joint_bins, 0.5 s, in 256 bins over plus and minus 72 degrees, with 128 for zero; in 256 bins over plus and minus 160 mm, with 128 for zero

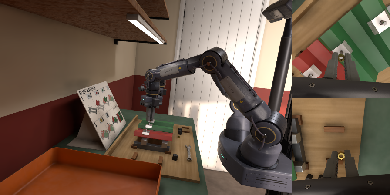R joints 19 37 31 78 -40 75 -167, 542 -259 135, 0 0 -100, 10 -99 0, 12. L joints -28 52 -4 66 -16 71 167, 553 3 124, 0 0 -100, -69 -72 0, 12. Torso joints 510. Base. Camera 428 1059 439, 14 -97 -19, -98 -16 9

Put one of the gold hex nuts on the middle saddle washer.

128 128 128 128 128 128 128 0 128 129 128 129 128 126 128 0 128 128 128 128
